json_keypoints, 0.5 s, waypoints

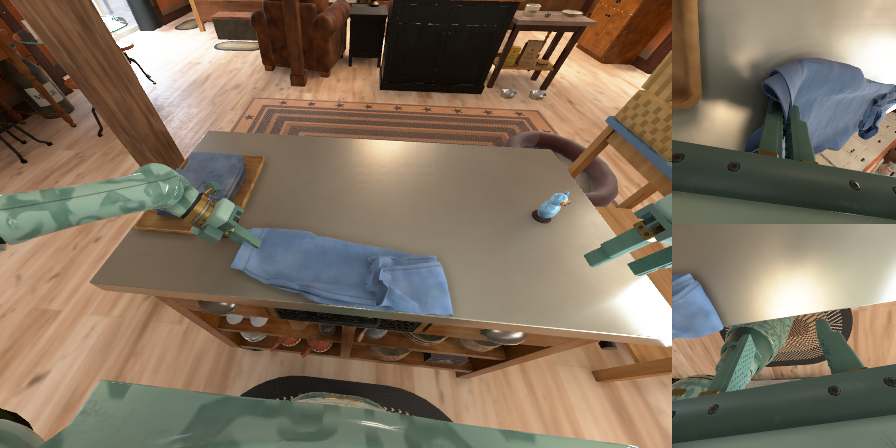R 353 -399 1085, 1 18 -98, 0 -98 -18, 66. L 428 231 931, -1 -62 -78, -1 -78 62, 5. Base. Head 6 52. Camera 130 7 1406, 62 6 -78, 10 -100 0
{"right": {"points": [351.5, -419.8, 1202.7, 352.8, -356.5, 1092.2, 352.5, -440.7, 1077.0]}, "left": {"points": [428.9, 306.0, 1024.8, 428.1, 221.4, 938.7, 428.2, 240.9, 923.1]}, "base": [0.0, 0.0, 0.000], "head": [0.098, 0.900]}

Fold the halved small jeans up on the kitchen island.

{"right": {"points": [351.5, -418.0, 1203.5, 352.8, -356.2, 1092.1, 352.4, -440.6, 1078.1]}, "left": {"points": [428.5, 297.8, 1048.6, 427.8, 218.1, 958.1, 427.9, 237.3, 944.3]}, "base": [0.0, 0.2, 0.000]}
